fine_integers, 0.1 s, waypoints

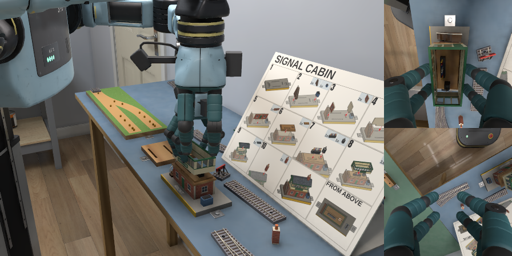R 442 -322 1092, 0 0 -100, 0 100 0, 27, tips 19 -22 131, 19 22 131, -19 22 131, -19 -22 131. L 422 -76 953, -4 -7 -100, 86 50 -7, 45, tips 19 30 131, 19 -31 131, -19 -31 131, -19 30 131. Base. Camera 454 -816 1310, -4 92 -38, 100 5 -1
44191,-32219,109209,-4,-31393,-17,2697,1858,-2156,13091,1857,2161,13137,-1857,2161,13137,-1857,-2161,13138,42155,-7569,95348,-15691,-27143,1310,4501,1858,3006,13061,1857,-3115,13094,-1857,-3106,13109,-1857,3025,13087,0,0,0

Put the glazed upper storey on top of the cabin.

44186,-32237,109205,-5,-31404,0,2686,1858,-2165,13020,1857,2196,13146,-1857,2196,13146,-1857,-2197,13146,42199,-7567,94481,-15688,-27155,1334,3005,1858,2207,12903,1857,-1746,12820,-1857,-1736,12835,-1857,1813,12824,19,2,-14
